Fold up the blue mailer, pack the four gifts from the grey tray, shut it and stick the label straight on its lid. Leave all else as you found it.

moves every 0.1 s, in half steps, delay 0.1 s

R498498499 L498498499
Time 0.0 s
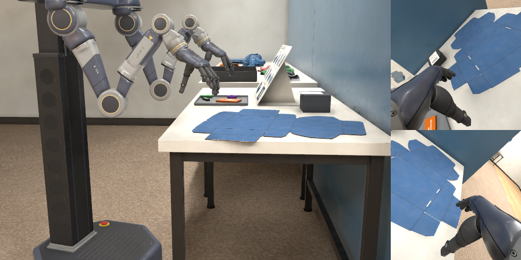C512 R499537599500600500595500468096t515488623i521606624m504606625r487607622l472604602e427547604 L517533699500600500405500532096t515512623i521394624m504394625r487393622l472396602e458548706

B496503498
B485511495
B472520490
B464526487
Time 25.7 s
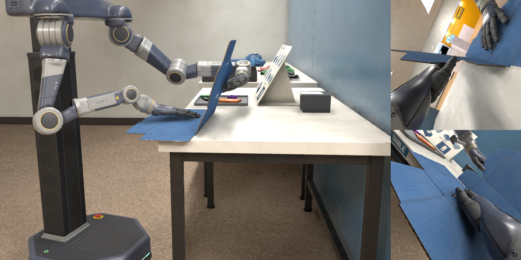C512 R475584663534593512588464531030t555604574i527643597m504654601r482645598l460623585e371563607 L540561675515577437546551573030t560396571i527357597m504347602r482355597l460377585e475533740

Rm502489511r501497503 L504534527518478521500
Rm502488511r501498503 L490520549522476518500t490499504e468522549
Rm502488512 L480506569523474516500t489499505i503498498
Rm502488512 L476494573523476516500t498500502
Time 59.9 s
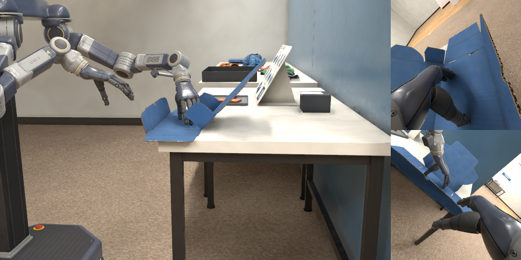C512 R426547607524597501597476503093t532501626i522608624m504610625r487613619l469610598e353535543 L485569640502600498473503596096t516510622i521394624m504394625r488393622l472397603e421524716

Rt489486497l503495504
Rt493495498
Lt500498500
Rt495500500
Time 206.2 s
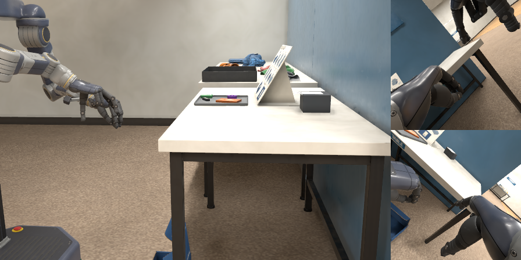C512 R412559623525597503596475509096t515487623i524606624m506606626r490540566l479539560e367509541 L420577657547586479425551542000t516458624i524450625m506450625r490459560l479460554e335552745

hold
hold
hold
hold
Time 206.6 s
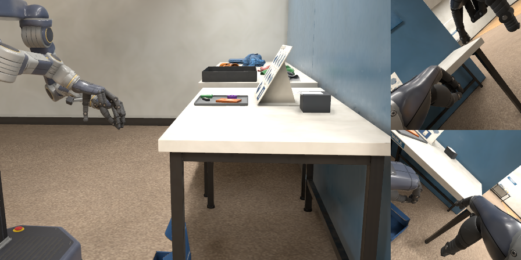C512 R413560623525597502596475509096t515487623i524606624m506606626r490540566l479539560e367509541 L421577657546586479425551542000t516458624i524450625m506450625r490459560l479460554e335552745

hold
hold
hold
hold
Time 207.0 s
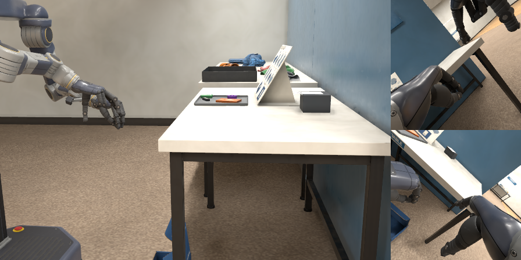C512 R413560623524597502596475509096t515487623i524606624m506606626r490540566l479539560e367509541 L421577657546586479425551542000t516458624i524450625m506450625r490459560l479460554e335552745

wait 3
Lt500503501i501494502m500498501r500500501
Lt500519503i502478504m501484504r500504512l502503504
Lt499539502i500459502m500463504r498493543l502503526
Lt500542500i499455498m498454501r495459560l499482549
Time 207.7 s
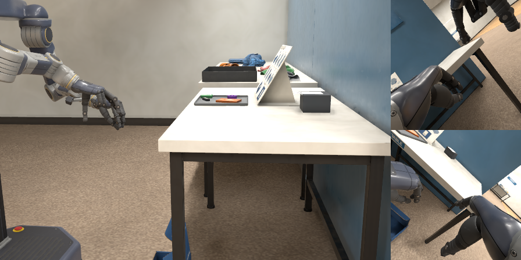C512 R413560623524597502596475509096t515487623i524606624m506606626r490540566l479539560e367509541 L421577657546586479425551542028t516475627i526429629m507435629r491464575l480464561e335552745

Lt500535497i497471497m497459497r495431547l492446547
Lt500521496i496482496r498440520l491439525
Lt500512497m499489497r501468500l494452499
Lr502490498l500483495
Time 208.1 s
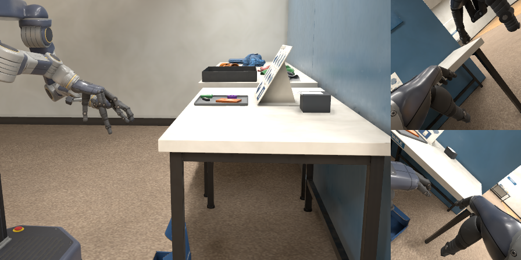C512 R413560623524597502596475509096t515487623i524606624m506606626r490540566l479539560e367509541 L421577657546586479425551542096t515510624i522396625m504394626r487396622l472405607e335552745

Ll501492496
hold
Ll499497498
Ll499499500
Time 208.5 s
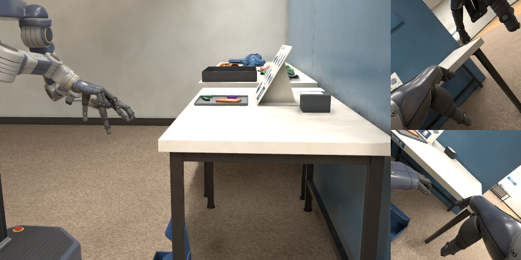C512 R413560623524597502596475509096t515487623i524606624m506606626r490540566l479539560e367509541 L421577657546586479425551542096t515513623i521395625m504393625r488393622l473398603e335552745

R498502499 L497502501
R498510499e500510500 L497510501e500510500
R497516501e502518501 L500516500l500499499e503520499
R499522502e502524501 L500522500e503526499
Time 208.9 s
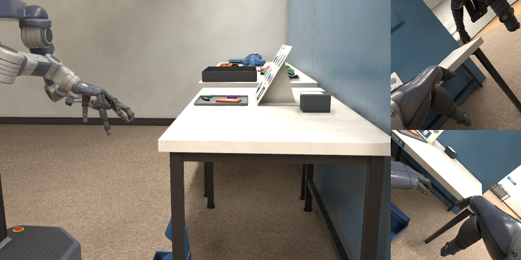C512 R413562623524597502597475509096t515487623i524606624m506606626r490540566l479539560e367511541 L421579657546586479425551542096t516513623i521395625m504393625r488393622l472397603e335554745

R499528502e500530500 L498528499e502530501
R498534499e500536500 L497534501e500536500
R498540499e500540500 L497540501e500540500
R498544499e500544500 L498546499e498542499
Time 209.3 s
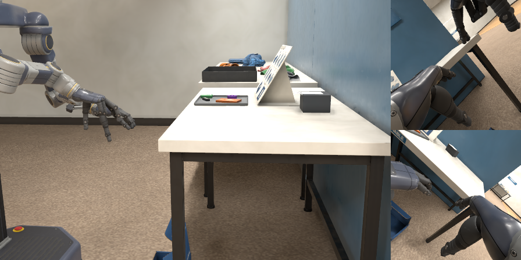C512 R413570623524597502596475509096t515487623i524606624m506606626r490540566l479539560e367519541 L421587657546586479425551542096t516513623i521395625m504393625r488393622l472399604e335561745

R497550501e497548501 L498552499e497544496
R497548501e499546502 L497546501e496542498
R500542500e500542500 L499540502e500540500
R500540500e500540500 L499540502e502540501
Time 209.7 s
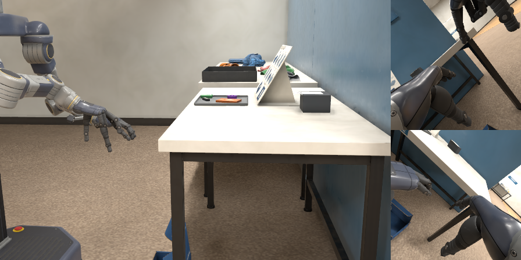C512 R413580623524597502596475509096t515487623i524606624m506606626r490540566l479539560e367529541 L421597657546586479425551542096t516513623i521395625m504393625r488393622l472399604e334570745

R497540501e500542500 L500540500e501542498
R497536501e500540500 L498536499e503542499
R498538499e500540500 L497538501e502542501
R500540500e500540500 L497540501e502542501
